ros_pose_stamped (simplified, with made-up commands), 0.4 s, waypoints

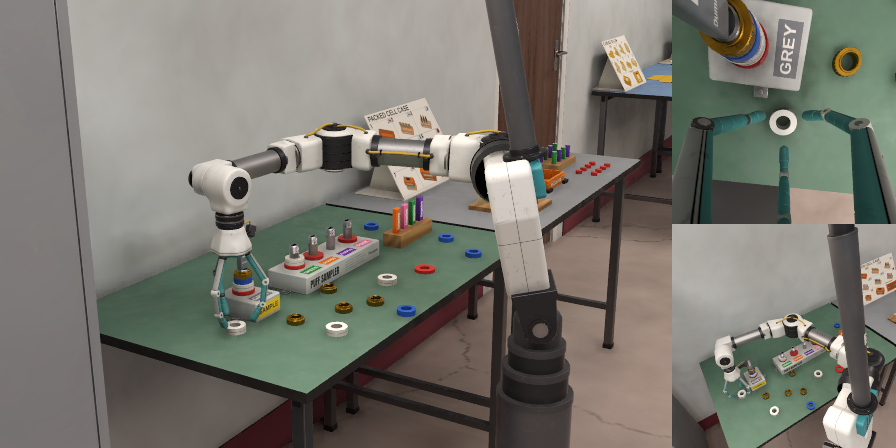R 645 44 36, 0 0 -100, -67 74 0, 65, tips 0 -38 199, 33 19 199, -34 20 199. Base. Camera 182 1844 795, 13 -95 -29, -99 -13 -2
pose: {position: {x: 0.6452, y: 0.0441, z: 0.0356}, orientation: {x: -0.358, y: 0.934, z: 0.000, w: 0.000}}
gripper: {position: 0.0645}
thumb: {thumb_x: 0.0000, thumb_y: -0.0384, thumb_z: 0.1990}
index: {index_x: 0.0332, index_y: 0.0192, index_z: 0.1992}
middle: {middle_x: -0.0339, middle_y: 0.0197, middle_z: 0.1994}
base: {forward: 0.0000, left: 0.0000, turn_left: 0.000}

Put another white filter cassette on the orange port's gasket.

pose: {position: {x: 0.6463, y: 0.0430, z: 0.0181}, orientation: {x: -0.358, y: 0.934, z: 0.000, w: 0.001}}
gripper: {position: 0.0564}
thumb: {thumb_x: 0.0000, thumb_y: -0.0344, thumb_z: 0.1990}
index: {index_x: 0.0292, index_y: 0.0172, index_z: 0.1991}
middle: {middle_x: -0.0299, middle_y: 0.0167, middle_z: 0.1994}
